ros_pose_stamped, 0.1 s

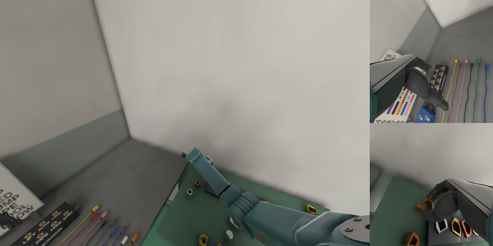R 516 -360 66, 1 0 -100, 25 -97 1, 35, tips 16 20 125, 24 71 125, 6 70 126. L 409 341 257, 0 0 -100, -100 0 0, 96, tips 15 12 123, 21 -106 124, 4 -106 125. Base. Head -25 30. Camera 108 -38 690, 79 -37 -50, -42 -91 0
right_pose: {position: {x: 0.5160, y: -0.3603, z: 0.0656}, orientation: {x: 0.992, y: 0.128, z: 0.002, w: 0.002}}
right_gripper: {position: 0.0354}
right_thumb: {thumb_x: 0.0155, thumb_y: 0.0198, thumb_z: 0.1245}
right_index: {index_x: 0.0241, index_y: 0.0705, index_z: 0.1253}
right_middle: {middle_x: 0.0061, middle_y: 0.0699, middle_z: 0.1256}
left_pose: {position: {x: 0.4089, y: 0.3414, z: 0.2568}, orientation: {x: 0.707, y: -0.707, z: 0.000, w: 0.001}}
left_gripper: {position: 0.0960}
left_thumb: {thumb_x: 0.0152, thumb_y: 0.0120, thumb_z: 0.1231}
left_index: {index_x: 0.0212, index_y: -0.1057, index_z: 0.1242}
left_middle: {middle_x: 0.0041, middle_y: -0.1062, middle_z: 0.1253}
base: {forward: 0.0000, left: 0.0000, turn_left: 0.000}
head: {pan: -0.435, tilt: 0.523}

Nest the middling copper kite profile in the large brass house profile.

right_pose: {position: {x: 0.4714, y: -0.3891, z: 0.0748}, orientation: {x: 0.969, y: 0.248, z: 0.001, w: 0.001}}
right_gripper: {position: 0.0205}
right_thumb: {thumb_x: 0.0172, thumb_y: 0.0418, thumb_z: 0.1194}
right_index: {index_x: 0.0229, index_y: 0.0596, index_z: 0.1226}
right_middle: {middle_x: 0.0056, middle_y: 0.0587, middle_z: 0.1221}
left_pose: {position: {x: 0.4085, y: 0.3412, z: 0.2570}, orientation: {x: 0.707, y: -0.707, z: 0.000, w: 0.000}}
base: {forward: -0.0001, left: 0.0001, turn_left: 0.000}
head: {pan: -0.433, tilt: 0.525}
